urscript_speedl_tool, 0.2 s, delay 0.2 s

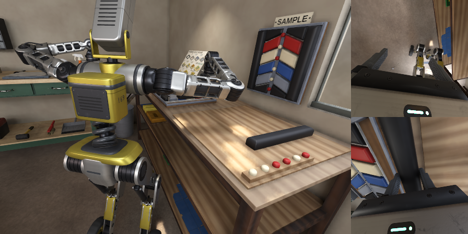R 192 245 1003, -7 98 16, 38 18 -91, 50. L -492 206 1027, 0 100 0, 98 0 -21, 110. Base. Camera 364, 1 39 92, 100 -3 0

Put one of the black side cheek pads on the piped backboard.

speedl(in_tool([-0.041, -0.204, 0.077, 0.03, -0.01, 0.00]), a=5) # right
rq_move(163) # right
speedl(in_tool([0.000, 0.000, 0.000, 0.00, 0.00, 0.00]), a=5) # left
rq_move(0) # left
set_base([0.000, 0.000, 0.00])
